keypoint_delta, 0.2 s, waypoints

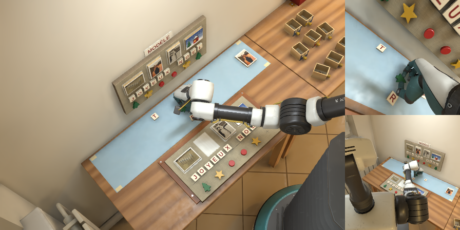R -59 1289 722, 7 99 -8, -66 11 75, 5, tips 18 32 107, 19 60 109, 7 44 68, -10 40 60, -21 39 55. Base. Camera 1298, -7 88 47, 100 8 0

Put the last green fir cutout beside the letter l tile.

R517478493499501507504499498t500505497i500494497m500500498r500501497l500500498 B500500500
